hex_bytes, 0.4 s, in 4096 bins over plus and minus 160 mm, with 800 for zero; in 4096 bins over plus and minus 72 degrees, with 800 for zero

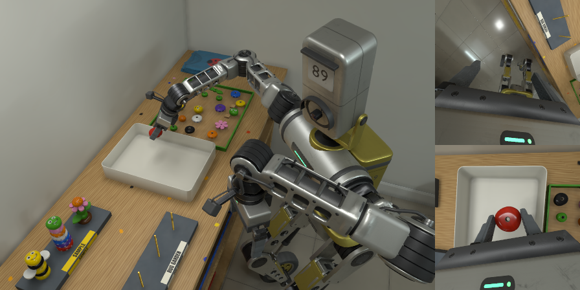R -235 929 1058, -50 87 5, 9 0 100, 54. L 63 669 448, 0 100 0, -33 0 95, 110. Base. Camera 1069, 0 69 73, 100 -1 0

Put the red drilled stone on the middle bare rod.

81534070583B7FC7A594E800800800800800800000800800800
